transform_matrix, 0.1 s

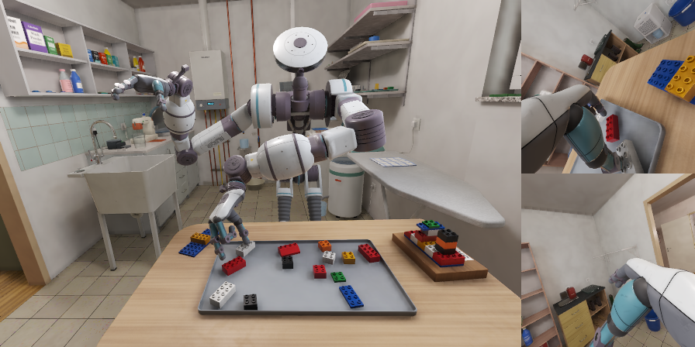R 566 -547 496, 82 20 -54, 45 -80 39, 119, tips 21 -14 152, 30 130 154, 6 130 155. L 745 -228 53, 30 33 -89, -88 46 -12, 61, tips 20 -2 153, 21 -112 155, 9 -54 93. Camera 1380 -53 482, -95 -12 -29, -11 99 -5
right matrix: 0.355 0.449 0.820 0.566 0.563 -0.803 0.196 -0.547 0.747 0.392 -0.538 0.496; gripper: 0.119; thumb: 0.021 -0.014 0.152; index: 0.030 0.130 0.154; middle: 0.006 0.130 0.155
left matrix: -0.368 -0.880 0.299 0.745 -0.824 0.458 0.333 -0.228 -0.430 -0.124 -0.894 0.053; gripper: 0.061; thumb: 0.020 -0.002 0.153; index: 0.021 -0.112 0.155; middle: 0.009 -0.054 0.093

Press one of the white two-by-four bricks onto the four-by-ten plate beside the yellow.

right matrix: 0.356 0.450 0.819 0.567 0.562 -0.803 0.197 -0.547 0.746 0.391 -0.539 0.495
left matrix: -0.368 -0.879 0.302 0.750 -0.825 0.459 0.330 -0.231 -0.429 -0.128 -0.894 0.049; gripper: 0.060; thumb: 0.021 -0.003 0.153; index: 0.021 -0.113 0.155; middle: 0.009 -0.054 0.092
